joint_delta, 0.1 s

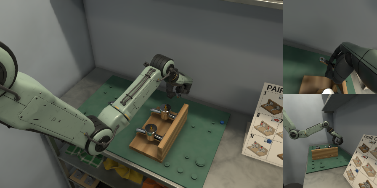R joints 4 21 90 -3 -76 9, 715 -33 111, -1 4 -100, 98 -21 -2, 2, tips 22 41 128, 24 71 131, 8 54 76, -13 52 68. Torso joints 755. Base. Camera 7 -443 841, 56 49 -66, 64 -77 -3

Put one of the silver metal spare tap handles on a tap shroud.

R526483560576447408498t501506497i501493497m500500500r500500500 B500500500
